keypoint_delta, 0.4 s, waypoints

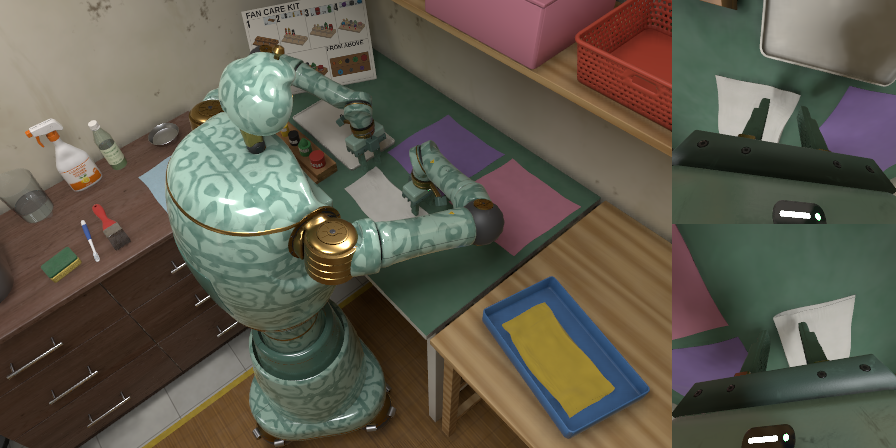R 68 1190 954, -6 99 9, -80 0 -59, 41. L -66 1191 1136, 8 99 -10, 81 -1 59, 40. Base. Camera 1237, -11 79 61, 99 14 0

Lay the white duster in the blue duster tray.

R502531502501500499500500501 L509532505499500497496499501 B500500500
